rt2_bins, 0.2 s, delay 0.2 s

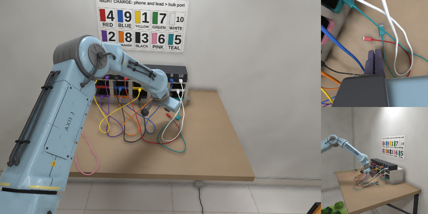R 764 -18 72, 46 -17 -87, -35 -94 0, 2. Camera 15 -242 609, 78 27 -56, 36 -93 5

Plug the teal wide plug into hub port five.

0 138 120 118 128 128 128 234
